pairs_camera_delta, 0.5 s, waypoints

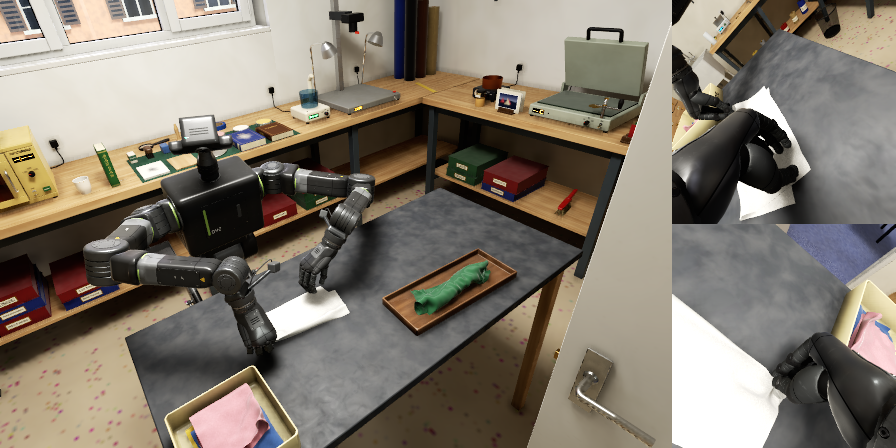R -179 301 1023, -6 63 78, 59 65 -48, 0, tips 19 44 124, 23 54 127, 8 49 126, -12 47 121, -27 49 109. L -62 176 1193, 6 85 52, 87 -30 39, 25, tips 15 -27 124, 21 -67 125, 4 -66 126, -13 -66 121, -28 -69 109. Base. Camera 823, -8 -84 -54

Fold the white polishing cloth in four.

R: position x=-1 y=+0 z=+0 rotation rx=+0.0 ry=+0.0 rz=-0.1 thumb thumb_x=+0 thumb_y=+32 thumb_z=-17 index index_x=-5 index_y=-25 index_z=-12 middle middle_x=-3 middle_y=-11 middle_z=-7 little little_x=+0 little_y=+0 little_z=+0 | L: position x=+0 y=+15 z=+8 rotation rx=-0.2 ry=+1.5 rz=+0.9 grip=-1 thumb thumb_x=+0 thumb_y=+0 thumb_z=+0 index index_x=+0 index_y=+0 index_z=+0 middle middle_x=+0 middle_y=-1 middle_z=+0 ring ring_x=+0 ring_y=+0 ring_z=+0 little little_x=+0 little_y=+0 little_z=+0 | base forward=+0 left=+1 turn_left=+0.0
